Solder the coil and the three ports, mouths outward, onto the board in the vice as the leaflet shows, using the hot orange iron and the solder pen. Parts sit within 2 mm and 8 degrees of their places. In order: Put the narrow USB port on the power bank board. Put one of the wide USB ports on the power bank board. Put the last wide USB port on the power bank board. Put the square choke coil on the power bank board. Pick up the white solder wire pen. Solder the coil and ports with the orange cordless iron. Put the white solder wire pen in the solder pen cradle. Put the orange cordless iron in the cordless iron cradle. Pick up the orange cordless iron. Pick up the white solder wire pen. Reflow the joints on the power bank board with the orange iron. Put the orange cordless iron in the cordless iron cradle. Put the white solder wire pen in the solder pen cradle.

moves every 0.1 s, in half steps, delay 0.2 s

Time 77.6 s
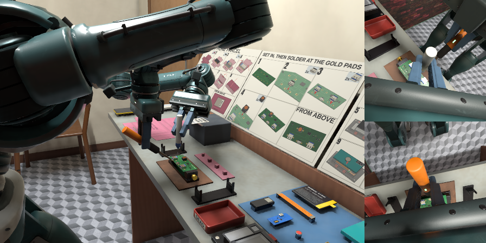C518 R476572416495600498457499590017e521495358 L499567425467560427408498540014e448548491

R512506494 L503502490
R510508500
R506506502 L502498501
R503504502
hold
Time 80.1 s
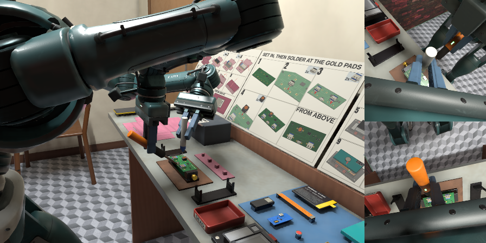C518 R480574412495600499457499590017e522495353 L502567421467560427408498540014e452548488

hold
hold
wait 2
R499500502
hold
hold
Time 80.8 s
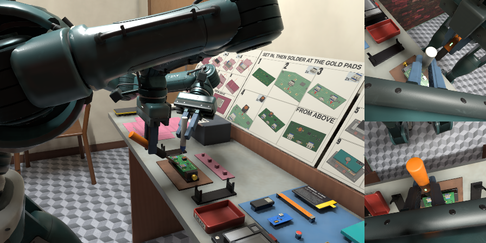C518 R480574412495600499457499590017e523496353 L502567421467560427408498540014e452548488

hold
R502498501
hold
R502500501
hold
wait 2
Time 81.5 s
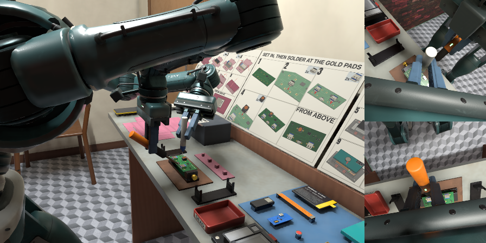C518 R481574413495600499457499590017e522496353 L502567421467560427408498540014e452548488

L500508500
L500516500
L500512500
L500504500
hold
R498498499
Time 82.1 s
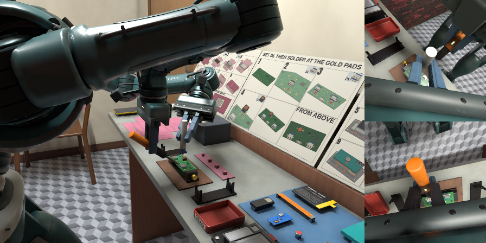C518 R481574413495600499457499590017e522496353 L502569421467560427408498540014e452549488

R491490495 L500492500
R486482489 L501486498
R488484483 L505486491
R498492480 L508492483
R508498481 L510498480
R513504483 L509502482
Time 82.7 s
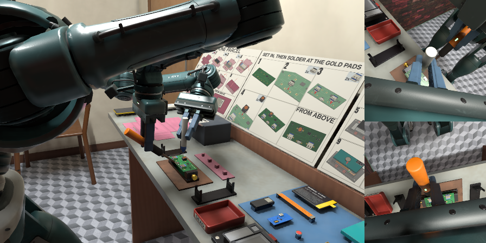C518 R478571410495600499457499590017e522494352 L503567420467560427408498540014e453548487

R516510492 L504502488
R518514503 L501500496
R514512505498500499500
R506506505
hold
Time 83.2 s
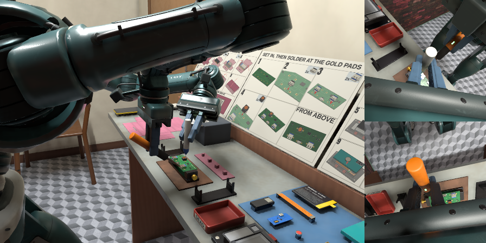C518 R482573408495600498457499590017e523495348 L505567417467560427408498540014e455548485

R500500500
hold
hold
hold
R497500500
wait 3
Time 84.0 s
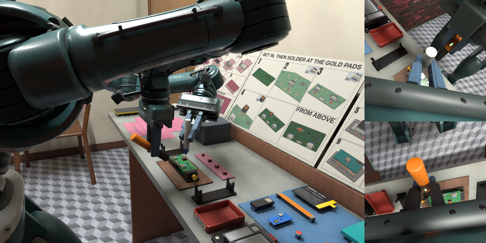C518 R482574408496600498457500590017e523496348 L505567417467560427408498540014e455548485

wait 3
L501508498
L501516498
L500512500
hold
hold
R497498500
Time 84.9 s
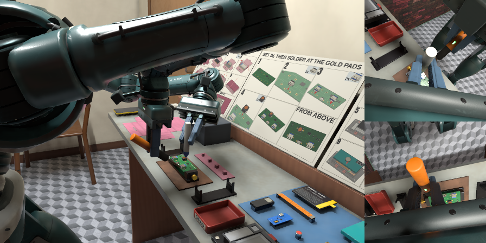C518 R482574408495600498457500590017e523496349 L505569416467560427408498540014e455549485

R490490497 L499494502
R481484498 L498486506
R477486510e492486519 L492486517
R479492524e490490533 L488492529
R481496538e488496541 L482496539
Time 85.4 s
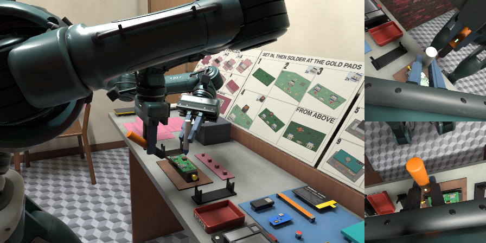C518 R480572408496600498457500590017e523494349 L504568418467560427408498540014e454548485

R479500544502500501500 L480498542
R483502542 L481502541
R490504535 L484504533
R504510524 L491502518
R513514513 L498500506502500501500
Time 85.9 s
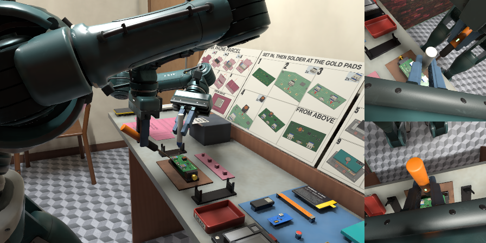C518 R474572418495600498457499590017e520494360 L500567428467560427408498539014e449548491

R512512504 L500500500
R506506502
hold
R502500501
hold
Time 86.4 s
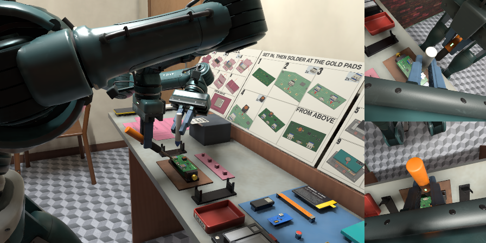C518 R476574421495600499457499590017e520496362 L499567429467561428408497540014e447548493

hold
hold
R501498498
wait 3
R498500499
hold
hold
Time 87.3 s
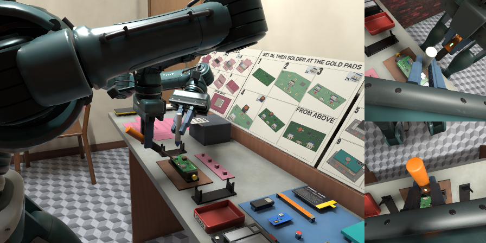C518 R477574421495600499457499590017e520496362 L499567429467561428408497540014e447548493

hold
hold
R498500499
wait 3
L500508500
L500514500
L498512499
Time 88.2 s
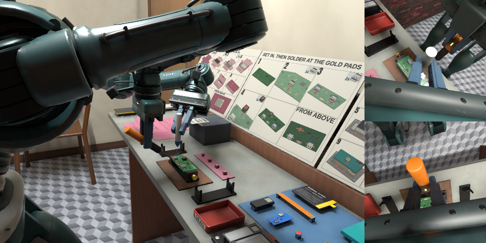C518 R476574420495600499457499590017e520496362 L499567429467561428408497540014e447548493

hold
hold
R497498500
R490490497 L500492503
R482484494 L499486504
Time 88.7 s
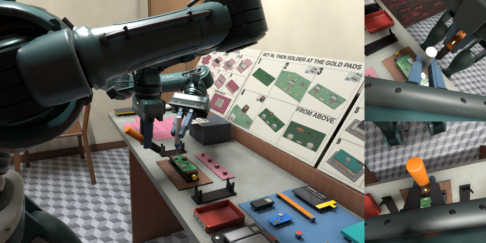C518 R476574420495600499457499590017e520496362 L499569429467561428408497540014e447549493

R480486502 L495486509
R483492512 L493492515
R490500520 L492498519
R497504520 L491502518
R506510515 L494502511
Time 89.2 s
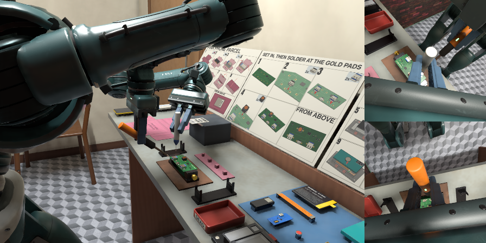C518 R472571421495600498457499590017e519495364 L498567432467561428408497539014e446548494

R514514511501500498500
R514512505
R508506503
hold
R500500500
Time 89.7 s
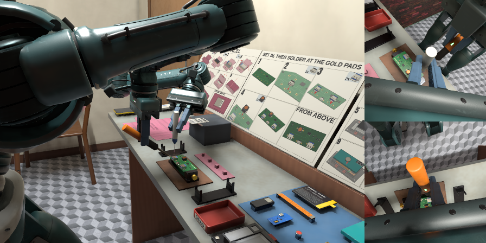C518 R474574425496600499457499590017e518497366 L497567433467561428408497540014e444548495

hold
hold
L500508500
L499514502
L499512502
hold
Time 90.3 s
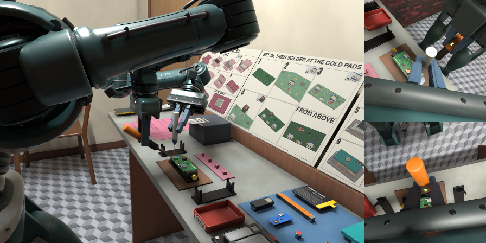C518 R474574425496600499457499590017e518497366 L497568434467561428408497540014e444548495

hold
R498498499
R492492497 L503492500
R489484491 L506486499
R500484490 L514486498
R516490492 L525492497
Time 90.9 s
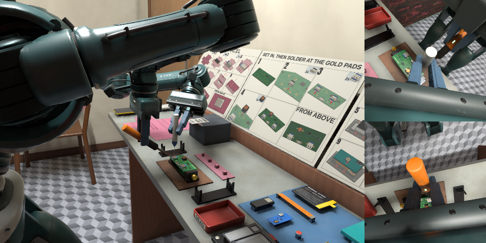C518 R474574424496600499457499590017e518496366 L497569434467561428408497539014e444548495

R529498495 L531498496
R534504499 L529504495
R529510502 L517502498
R521514506e500506503
R512512507e499502504
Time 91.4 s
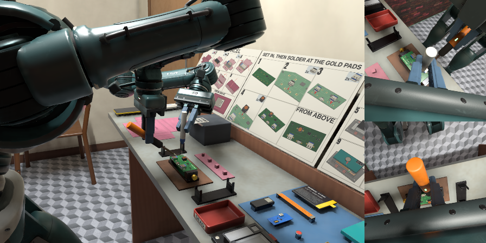C518 R478572423496600499457499590017e520496362 L503567433467561428408497540014e450546492

R506506505
hold
hold
hold
hold
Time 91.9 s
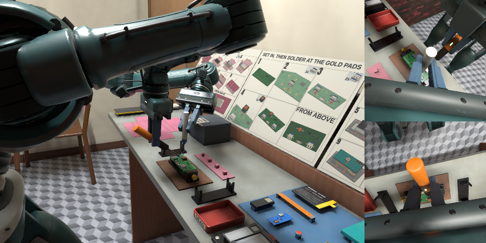C518 R481574424496600499457499590017e520497362 L503567433467561428408497540014e450546491

hold
hold
R499500502
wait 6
L500508497
L500514497
L498512499
